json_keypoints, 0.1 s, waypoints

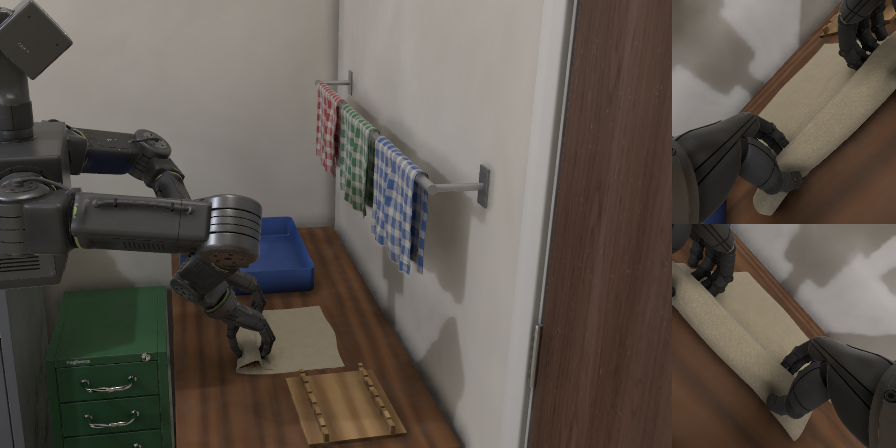R 441 -28 18, 4 0 -100, 100 5 4, 32, tips 13 18 104, 18 64 105, 3 62 105, -11 58 103, -23 59 92. L 457 134 17, 3 -1 -100, -98 19 -4, 33, tips 12 -17 104, 17 -63 105, 3 -61 105, -10 -57 102, -23 -59 92. Base. Camera 205 -1436 781, 26 91 -33, 96 -27 2
{"right": {"points": [436.9, -28.0, 137.9, 415.4, -29.0, 17.0, 467.4, -26.3, 19.0], "thumb": [12.8, 18.4, 103.9], "index": [17.5, 63.7, 105.1], "middle": [3.5, 62.4, 105.2], "ring": [-10.6, 57.9, 102.5], "little": [-23.4, 59.3, 91.9]}, "left": {"points": [453.1, 135.1, 136.7, 431.5, 139.2, 15.8, 483.0, 129.2, 17.7], "thumb": [12.4, -17.0, 104.3], "index": [17.4, -62.7, 104.9], "middle": [3.3, -61.4, 105.0], "ring": [-10.4, -56.7, 102.4], "little": [-23.0, -58.5, 91.6]}, "base": [0.0, 0.0, 0.000]}

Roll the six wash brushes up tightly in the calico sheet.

{"right": {"points": [435.3, -28.1, 136.8, 416.3, -28.9, 15.7, 466.1, -26.3, 18.2], "thumb": [13.0, 18.9, 103.7], "index": [17.6, 64.4, 104.7], "middle": [3.5, 60.6, 105.0], "ring": [-10.6, 57.3, 102.5], "little": [-23.3, 59.3, 91.9]}, "left": {"points": [450.3, 135.4, 136.2, 431.5, 139.1, 15.1, 480.8, 129.6, 17.6], "thumb": [12.6, -17.6, 105.0], "index": [17.5, -61.3, 104.6], "middle": [3.4, -59.9, 104.6], "ring": [-10.4, -56.5, 102.4], "little": [-22.9, -58.4, 91.6]}, "base": [0.3, 0.5, 0.000]}
